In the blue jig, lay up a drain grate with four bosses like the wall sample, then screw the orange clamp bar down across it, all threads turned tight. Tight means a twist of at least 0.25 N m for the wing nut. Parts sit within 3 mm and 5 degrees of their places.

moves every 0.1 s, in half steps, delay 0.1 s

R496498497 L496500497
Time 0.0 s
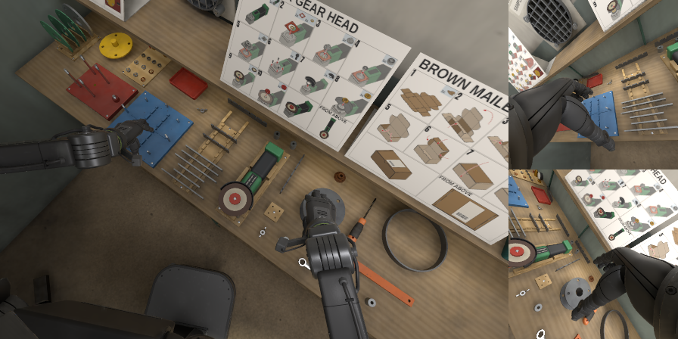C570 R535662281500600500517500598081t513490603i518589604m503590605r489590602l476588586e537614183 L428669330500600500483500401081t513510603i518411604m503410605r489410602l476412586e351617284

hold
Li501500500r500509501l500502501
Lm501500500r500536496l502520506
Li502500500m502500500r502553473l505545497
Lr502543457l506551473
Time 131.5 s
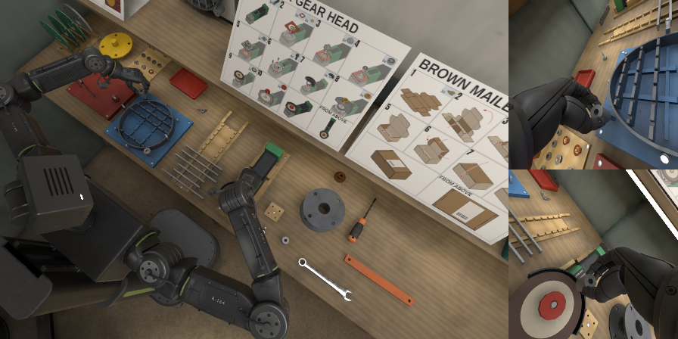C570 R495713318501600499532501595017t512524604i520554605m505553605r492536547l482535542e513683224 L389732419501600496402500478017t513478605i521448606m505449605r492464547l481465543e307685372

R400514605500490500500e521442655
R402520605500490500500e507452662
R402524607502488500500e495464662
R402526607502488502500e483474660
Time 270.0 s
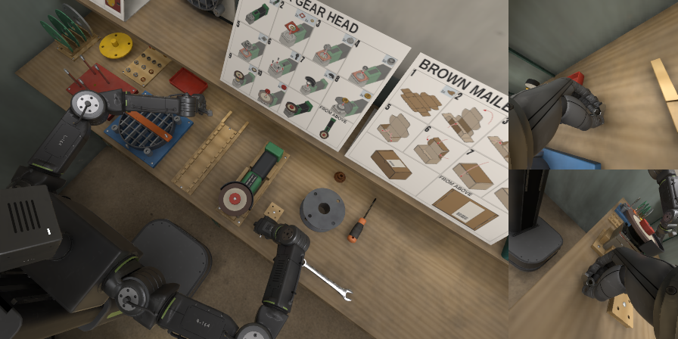C570 R513749282500600500416501555013t513525605i521550605m505551605r491534556l482533550e502688207 L449749408500600500493500400013t512474605i520449606m506450606r492467556l482467550e376683366

Rt500505499i499497499m500499499l501500499 Lt502486495i499507497m499504497r500500497l500500498
Rt501510497i499494499m500498498r500500498l501500498 Lt502486495i499508497
Rt501515496i499493499m500497498 Lt502487496l501500498
Rt501513496m500495498r500500498l501500498 Lr500500498l501500498
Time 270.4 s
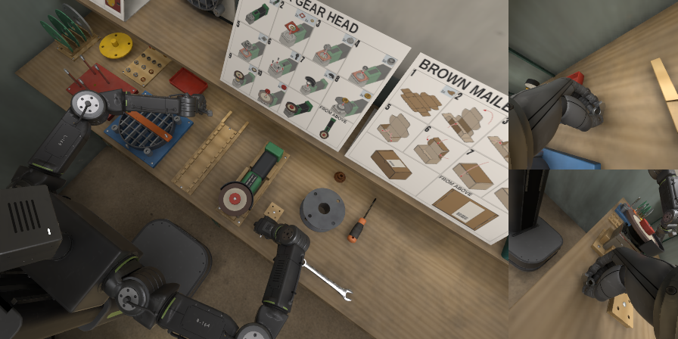C570 R513749282500600500416501555011t513526604i520549605m505551605r491534554l482533549e502688207 L449749408500600500493500400010t512472604i521449606m505450605r492467553l482467548e376683366

Ri499494498r500500498l501500498 Lr500500498
Rr500500498
Rr500500498l500500498 Lr500500498l500500498
hold
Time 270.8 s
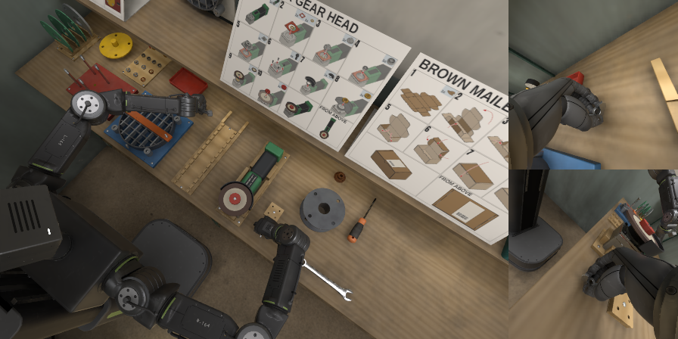C570 R513749282500600500416500555010t513527604i520548605m505551605r491534552l483533547e502688207 L449749408500600500493500400010t512472604i521449606m505450604r492467551l483467546e376683366

Rr500500498l500500498
Li498509497r500499498l500499499
R498496500r500500498l500501498 L498496500
R498478500 L498480500
R496456501t502511497r500501498 L494460499t502489497i498508497m501503499r499499499l500499499
R491430506 L476444497502504498500t502491498i498507498m501502500e472460507
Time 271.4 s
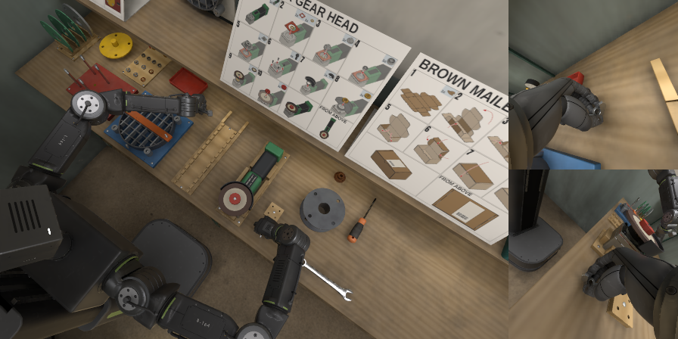C570 R513749282500600499416500555010t513527604i520548605m505551605r492534549l482534544e502688207 L449749408500600500493500400010t512472604i521449606m505450604r492466548l482466544e376683366

R484412511502502500500 L454440495506508499500
R476390518502504500500 L418444492511514498500r500499499
R468376526502506502500 L388448490513520498500t502490497
R451380541503510505500e503468517 L366454486515524497500t502489496i498509497m499503498r500499499
